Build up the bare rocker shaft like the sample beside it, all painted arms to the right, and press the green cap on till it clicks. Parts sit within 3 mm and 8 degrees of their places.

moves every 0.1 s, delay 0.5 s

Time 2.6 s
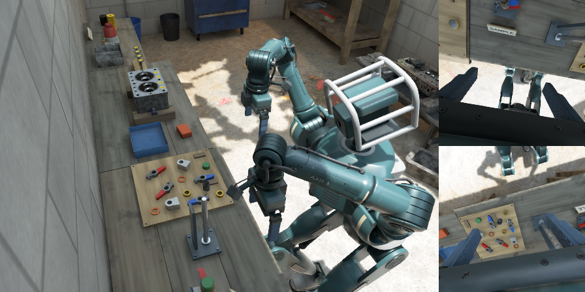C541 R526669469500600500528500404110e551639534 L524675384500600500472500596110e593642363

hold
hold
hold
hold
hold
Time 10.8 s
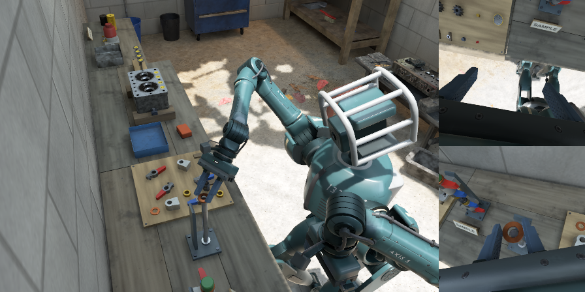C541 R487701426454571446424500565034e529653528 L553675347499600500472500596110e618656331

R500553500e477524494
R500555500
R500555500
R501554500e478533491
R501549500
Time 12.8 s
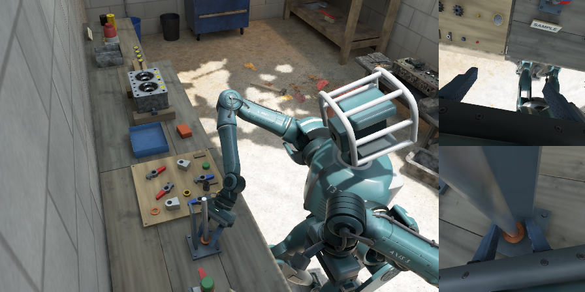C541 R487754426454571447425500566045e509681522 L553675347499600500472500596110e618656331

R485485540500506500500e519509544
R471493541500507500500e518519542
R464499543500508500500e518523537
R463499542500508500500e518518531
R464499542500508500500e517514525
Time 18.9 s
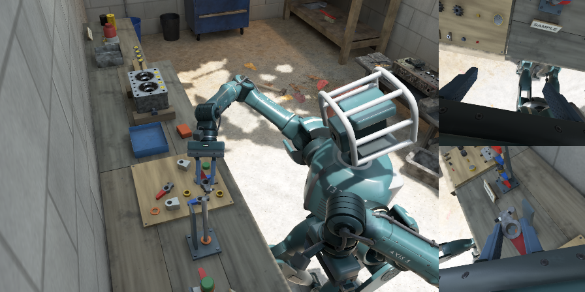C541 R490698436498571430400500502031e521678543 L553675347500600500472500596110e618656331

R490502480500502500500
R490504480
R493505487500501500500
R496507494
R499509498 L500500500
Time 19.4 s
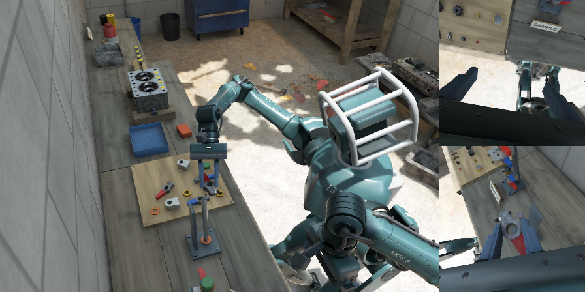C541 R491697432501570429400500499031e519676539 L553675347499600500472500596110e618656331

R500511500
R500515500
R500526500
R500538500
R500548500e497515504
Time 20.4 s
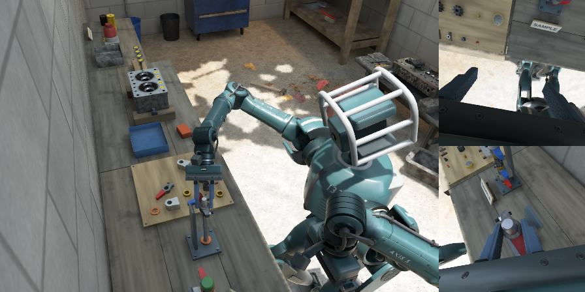C541 R488717426500571429400500501031e514683536 L553675347499600500472500596110e618656331

R500536500
R500522500
R500510500
hold
hold
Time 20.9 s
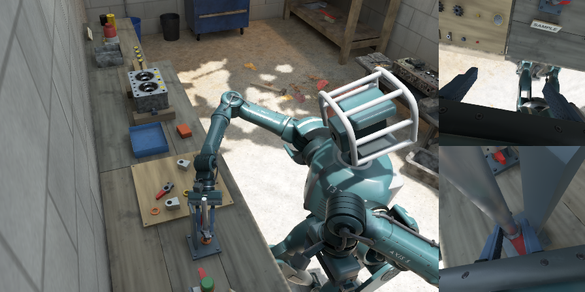C541 R488746426500571429400500500031e512693535 L553675347499600500472500596110e618656331

R500501501500500500510
R500501501500500500507
R500501500
hold
R500495504
R501488512
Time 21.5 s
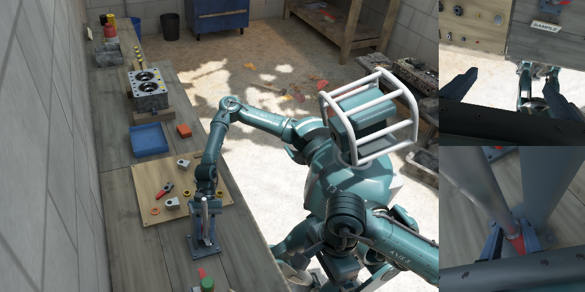C541 R488752426500571429400500500031e511696535 L553675347499600500472500596110e618656331

R500481523501499500500
R498477533503496500500
R493480541506492500516e515496523
R488489546510486501500e510496514
R485497549512481502500e506498508
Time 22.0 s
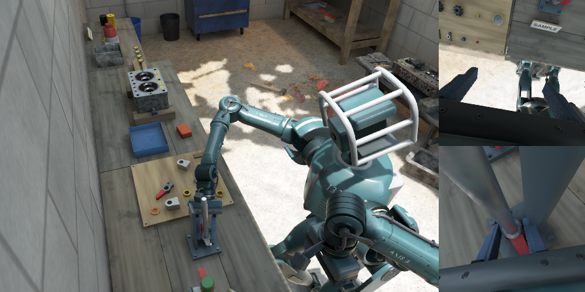C541 R488751427500571429400500500038e512696537 L553675347499600500472500596110e618656331

R483500550513479502500e502498502
R483500551514479503500e500496499
R483500550513480505500e500495499
R483501550513480506500e500495499
R482501551513479507500e500496499
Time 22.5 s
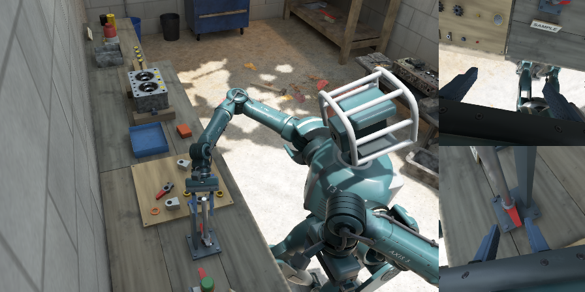C541 R485742448509578438401499485052e519694547 L553675347499600500472500596110e618656331

R482500551512479508500e502495501
R482500551512479509500
R482500551511480510500
R482500550510480510500
R482500550509480510500
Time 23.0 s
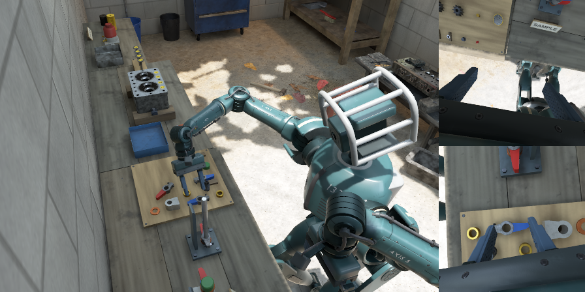C541 R476742475521591464414500449054e519692547 L553675347499600500472500596110e618656331

R482501549509480511500
R485507542507482511500
R490515530504487508500e510505512
R494516518502493504500e506503507
R497508507
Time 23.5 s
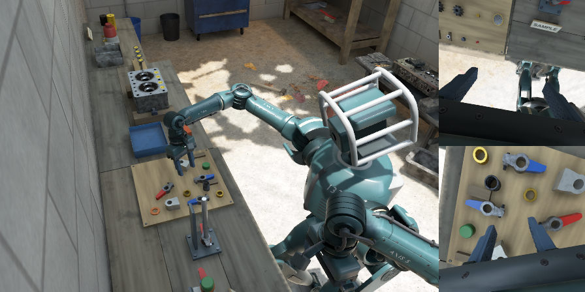C541 R467741503513599489439499421054e523691551 L553675347499600500472500596110e618656331

R499502501501500501500
hold
R500500500500500500500
hold
hold
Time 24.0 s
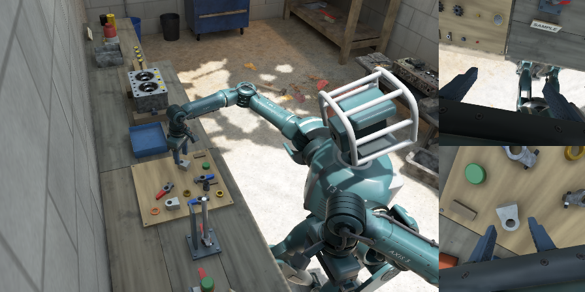C541 R461747520501600500460500409054e527693556 L553675347499600500472500596110e618656331

R501508499500500500493
R501516499500501500500
R501520500
R501518501
R501511501
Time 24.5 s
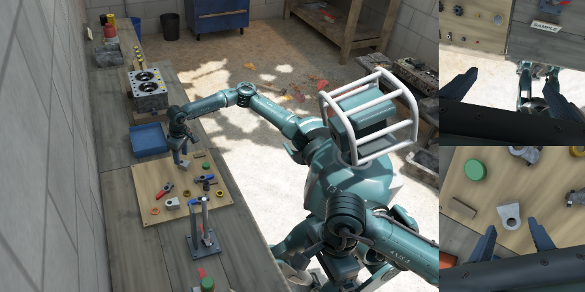C541 R461747520500600500460500408054e527693556 L553675347499600500472500596110e618656331

R500504500
hold
R500500500500500500474
hold
hold
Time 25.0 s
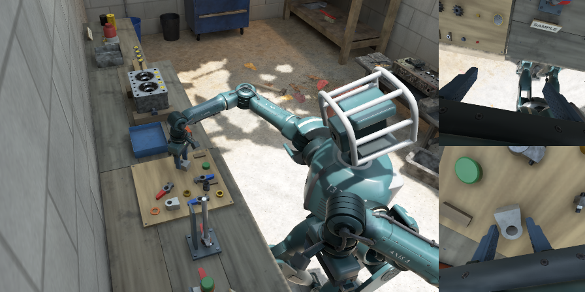C541 R461754520500600500459500409047e527696557 L553675347499600500472500596110e618656331

hold
R501497500
R501484499500501500500
R501469496500503500500
R505461486500512500500
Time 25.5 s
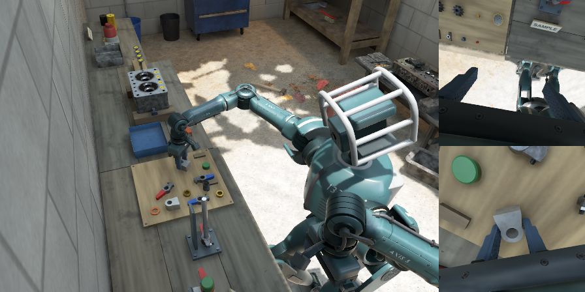C541 R461755520500600500459500409034e527696557 L553675347499600500472500596110e618656331

R510462475500521500500
R513468469500525500500e495484491
R514474468500526499500
R513477467500527499500
R513478467500527500500
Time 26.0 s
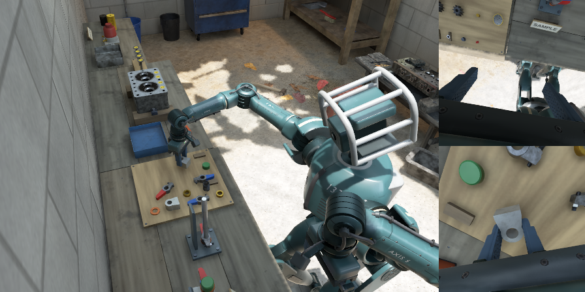C541 R462746518500600500455500411033e527693556 L553675347499600500472500596110e618656331

R514478467500527500500
R514478467500527500500
R513478467500528500500
R513478468500528500500e495480482
R513478468500527500500
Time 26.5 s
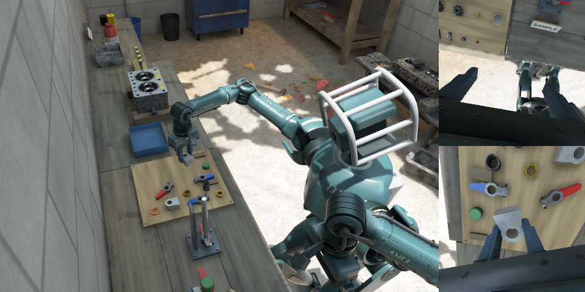C541 R469731501500600500419500441033e524685551 L553675347500600500472500596110e618656331

R513477467500527500500
R513478467500527500500
R513478468500528500500
R513479468500528500500
R514481467499527500500
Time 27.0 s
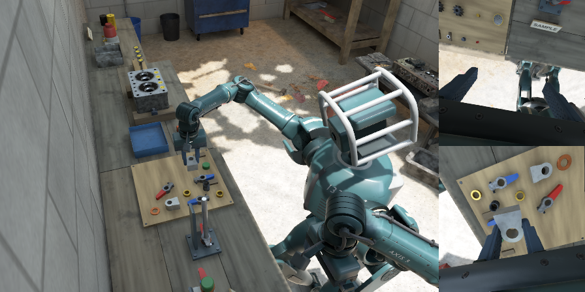C541 R476719484500600500401500489033e520676541 L553675347500600500472500596110e618656331

R514483466499527500500
R514484465500527500500e502480473
R514486465500527500500e503480471
R515488464500527500500
R515490464500528500500
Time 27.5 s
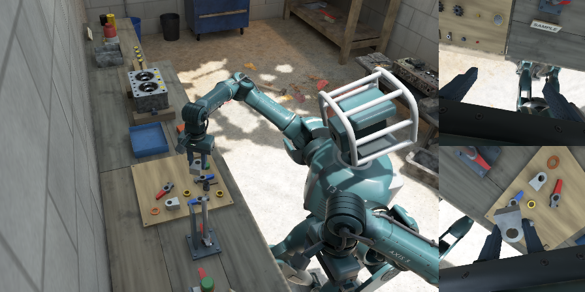C541 R482708467500600500406500534033e519669531 L553675347500600500472500596110e618656331

R515492464500527501500
R514494468500524501500
R511494474500519500500
R506496485500511500500
hold
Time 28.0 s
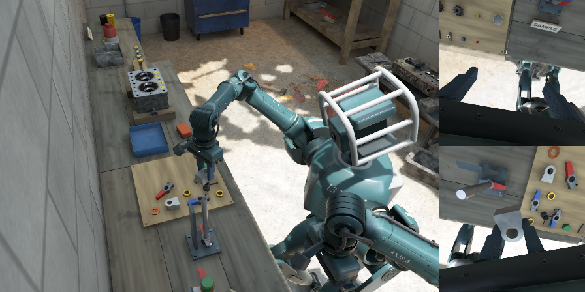C541 R491699446500600500438500579033e520658513 L553675347500600500472500596110e618656331

hold
hold
hold
hold
R493500495500500500504
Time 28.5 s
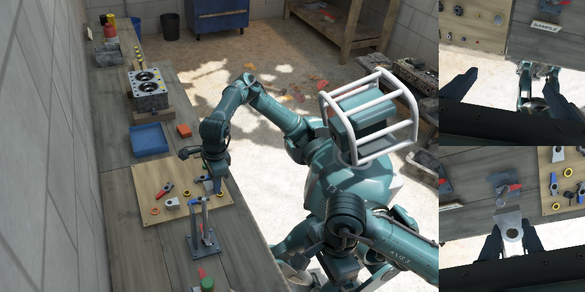C541 R497697433500600500468500595033e522654503 L553675347499600500472500596110e618656331

R486501490
R483502488
R483502489
R487503492
R492504495
R497507497
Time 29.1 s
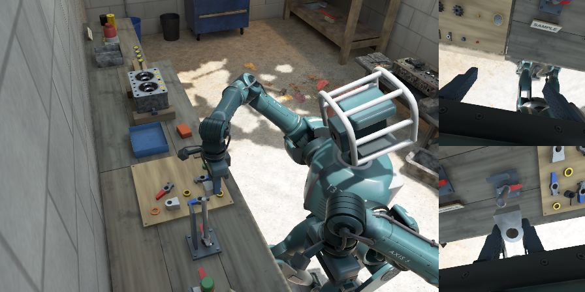C541 R495697432500600500468500595033e521655500 L553675347499600500472500596110e618656331

R499509499
R500511500
R500514501
R500520500499500502500e498502507
R500524500498500505500e499501510
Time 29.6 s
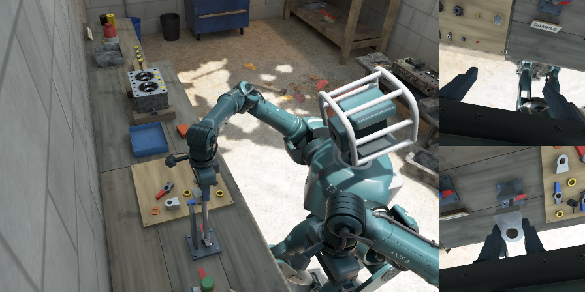C541 R488699427500600500468500595034e519657494 L553675347499600500472500596110e618656331

R500520500496500510500e502497516
R499514500494500515500
R499509499493500518500
R499508499494500518500
R498508499494500518500
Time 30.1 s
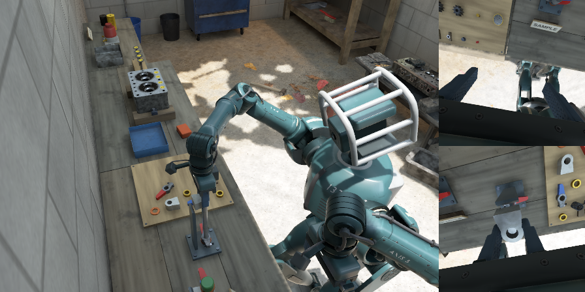C541 R488707427498600499467500595034e518659498 L553675347499600500472500596110e618656331

R498508499493500518500
R499507500493500518500
R498507500494500518500
R498509500495500518500
R498513500495500517500
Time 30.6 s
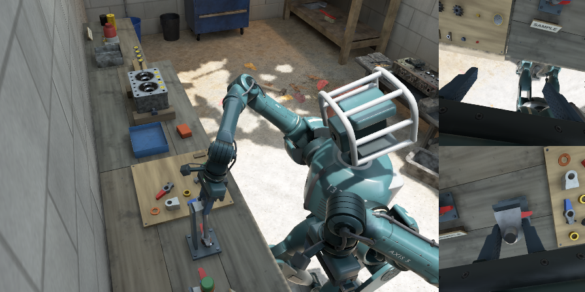C541 R487714427468594489468500595034e521654507 L553675347499600500472500596110e618656331

R499527500496500511500
R499543500498500505500e488511484
R499552500499500501500e483518480
R499550500e481522481
R499538500e485520486
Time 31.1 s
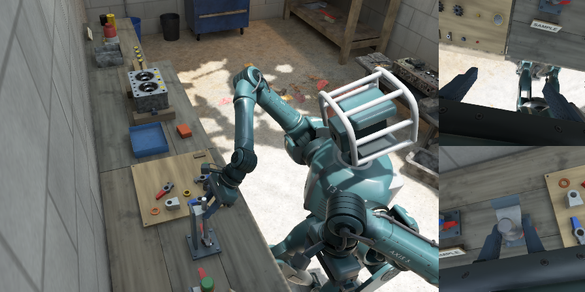C541 R487719427439576479467500595034e526650508 L553675347499600500472500596110e618656331

R499524500e490514491
R499511500e496507496
hold
hold
hold
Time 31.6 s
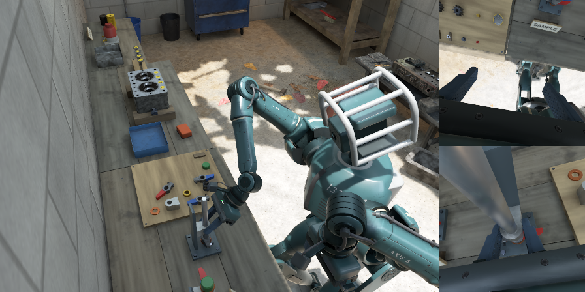C541 R487742427433571477467500595034e517659499 L553675347499600500472500596110e618656331

R500500500500500500510
hold
hold
R500500500
R504495502
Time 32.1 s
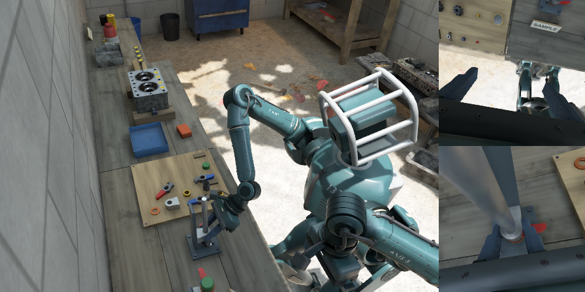C541 R487746427433571477467500595034e516661498 L553675347499600500472500596110e618656331

R512487505
R517481513501499497500
R516479524503498492500
R507485535506497485508e510495551
R495497544509496479500e502513560
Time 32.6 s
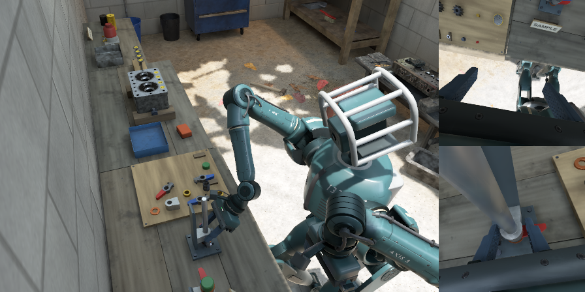C541 R487746427433571477467500595044e516661498 L553675347499600500472500596110e618656331

R485505548510495476500e496528558
R482508549510494475500e495534548
R482508549511493475500
R483510549512493475500
R486515541511494480500
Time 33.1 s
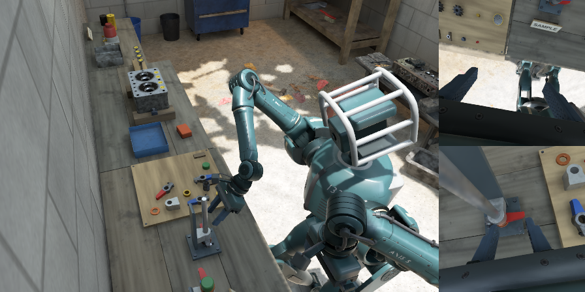C541 R492738442450584481463499593052e521658520 L553675347499600500472500596110e618656331

R490524529508496486500e491521502
R495522516505498493500e491520501
R498511506
R499502501
R500500499500500500500
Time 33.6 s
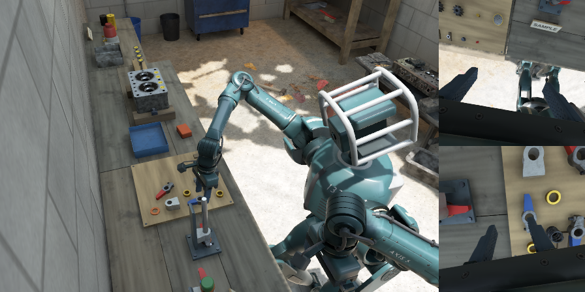C541 R483744468493600496454501589052e519672536 L553675347499600500472500596110e618656331

hold
R500500500
R500503500500500500493
R499509499
R499514499
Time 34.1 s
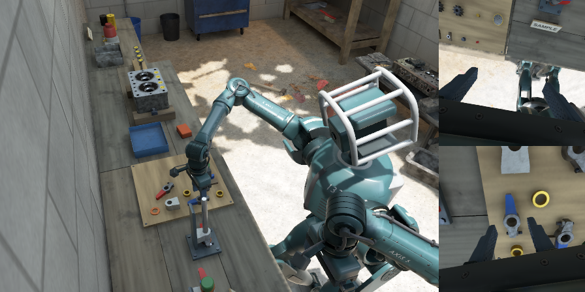C541 R481749472500600500452500588052e517677536 L553675347499600500472500596110e618656331

R499516499
R500512499
R499506500
hold
R500500500
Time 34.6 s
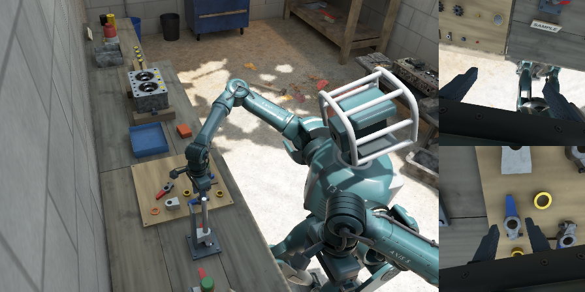C541 R481753472500600500452500588045e516679536 L553675347499600500472500596110e618656331

R500499500500500500474
hold
R500500500
hold
hold
hold
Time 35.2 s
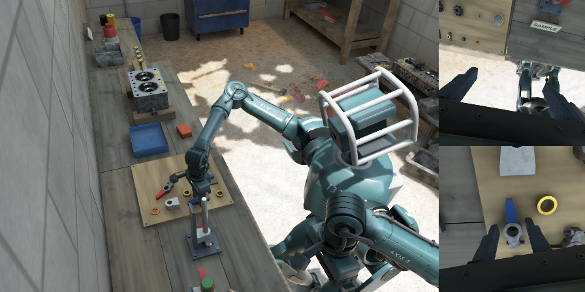C541 R481756471500600500452500588045e515680535 L553675347499600500472500596110e618656331

R501492500
R501476499500501500500
R503462495500507501500
R509455488500516500500e508477495
R514456483500522500500
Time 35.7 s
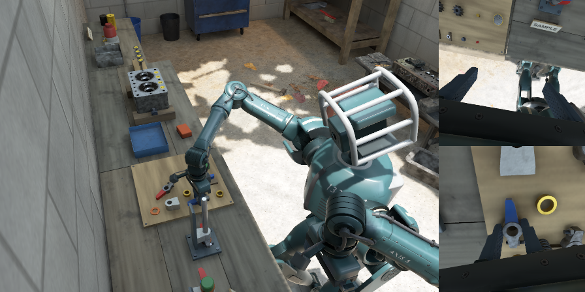C541 R481756472500600500452500588031e515680535 L553675347499600500472500596110e618656331

R516461481500526500500
R517466480500527500500
R516467480500527500500
R515467479500527500500
R515468479500527499500
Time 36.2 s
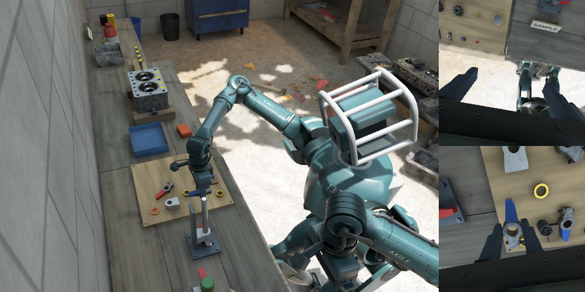C541 R484737467500600500471500596031e518671534 L553675347500600500472500596110e618656331

R513470477500528499500e509477478
R510472475501528500500
R508473473501527500500
R505475471500527500500
R502476469500527500500
